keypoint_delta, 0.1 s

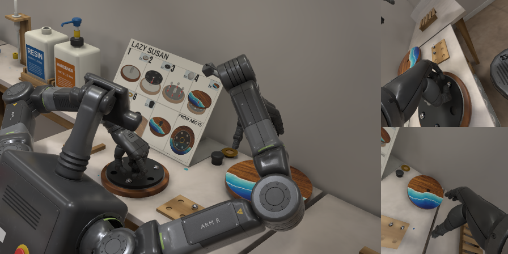R 199 645 1250, 0 100 0, 73 0 69, 96, tips 15 -12 123, 21 106 124, 4 106 125, -13 107 122, -28 104 102. L -104 846 1355, 0 100 0, -86 0 50, 10, tips 18 -29 107, 18 -63 108, 6 -45 62, -10 -42 56, -22 -42 51. Camera 890, 3 45 89, 100 -7 0

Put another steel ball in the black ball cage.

R500500500499500500499500500 L529474486492500501508500498t499505500i499493501m500502507r500501504l500501503
